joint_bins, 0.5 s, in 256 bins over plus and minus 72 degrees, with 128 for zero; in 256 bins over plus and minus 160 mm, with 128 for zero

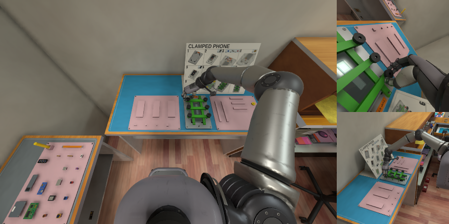R joints 111 28 31 70 -3 -54 -102, 544 -121 55, 0 0 -100, -6 100 0, 17, tips 10 24 104, 21 54 105, 4 54 106, -9 34 54. Torso joints 830. Base. Head 0 59. Camera 121 -1 602, 51 0 -86, 0 -100 0

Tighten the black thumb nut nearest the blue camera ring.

143 132 116 156 137 171 159 1 130 129 127 128 127 127 128 127 127 128 128 125 128 128 128 128 128 128
